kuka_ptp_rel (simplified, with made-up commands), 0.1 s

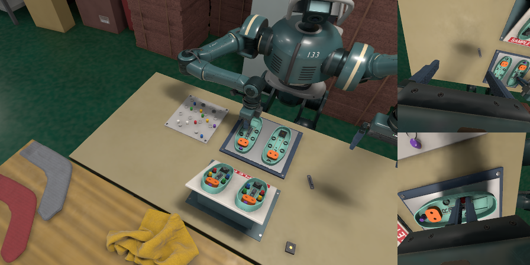R joints 86 30 -84 119 -91 95 -3, 355 -70 38, -1 0 -100, -100 -3 1, 10. L joints -31 139 39 78 130 -96 19, 471 342 271, -1 -1 -100, 0 -100 1, 110. Torso joints 262. Base. Camera 1094 148 897, -54 -33 -77, -52 86 -1

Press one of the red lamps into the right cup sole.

R: PTP_REL {A1 0.00, A2 0.00, A3 0.00, A4 0.20, A5 0.01, A6 0.00, A7 0.20}
R: GRIP(0.3)
